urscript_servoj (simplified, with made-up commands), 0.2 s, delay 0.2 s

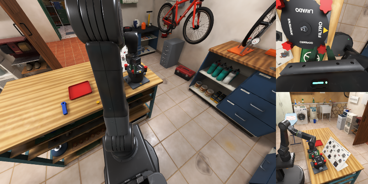R joints 19 24 82 0 74 -132, 476 -212 166, 0 0 -100, -92 -40 0, 30. Torso joints 386. Base. Camera -95 -29 586, 62 -24 -74, -36 -93 0
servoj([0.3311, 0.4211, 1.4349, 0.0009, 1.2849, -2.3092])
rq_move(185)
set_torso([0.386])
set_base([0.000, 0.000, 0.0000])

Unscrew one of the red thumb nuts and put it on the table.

servoj([0.2139, 0.3594, 1.4888, 0.0008, 1.2919, -1.9017])
rq_move(255)
set_base([0.000, 0.000, -0.0003])
